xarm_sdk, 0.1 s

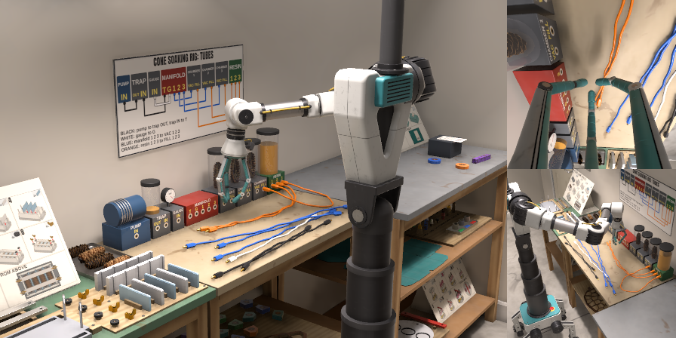R 628 -134 930, 6 10 -99, -87 49 0, 19, tips 0 -16 200, 14 8 199, -14 8 200. Base. Camera -890 1451 1634, 64 -72 -26, -75 -66 0
arm.set_servo_cartesian([627.5, -134.4, 929.8, -179.9, 6.6, -119.3])
arm.set_gripper_position(94)
arm.move_thumb(0.0, -15.7, 199.6)
arm.move_index(14.1, 8.0, 199.4)
arm.move_middle(-14.0, 8.2, 199.7)
base.move(0.0, 0.0, 0.0)

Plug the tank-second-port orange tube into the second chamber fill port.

arm.set_servo_cartesian([617.5, -71.0, 928.4, -180.0, 5.5, -107.8])
arm.move_thumb(0.0, -15.6, 199.6)
arm.move_index(14.4, 8.5, 199.4)
arm.move_middle(-13.9, 8.2, 199.7)
base.move(0.1, 0.0, 0.0)
